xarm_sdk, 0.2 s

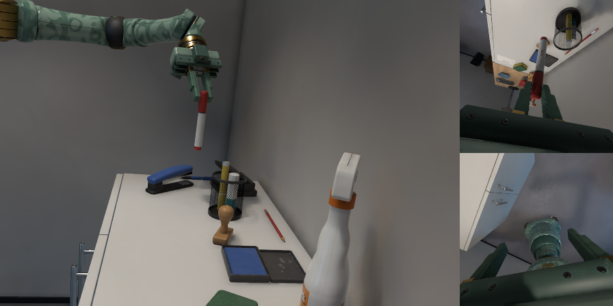R 411 -2 319, 0 0 -100, 0 -100 0, 110. L 584 441 276, 61 -37 -70, 51 86 -1, 19. Camera 1189 -320 394, -54 80 -24, 81 58 11
right.set_servo_cartesian([411.4, -2.1, 319.1, 180.0, 0.1, 0.0])
right.set_gripper_position(850)
left.set_servo_cartesian([583.7, 440.8, 276.0, -179.5, 45.6, 149.6])
left.set_gripper_position(149)

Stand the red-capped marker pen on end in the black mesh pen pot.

right.set_servo_cartesian([411.7, -2.1, 318.9, 180.0, 0.1, 0.0])
left.set_servo_cartesian([613.2, 451.5, 276.3, -179.6, 45.6, 149.9])
left.set_gripper_position(78)
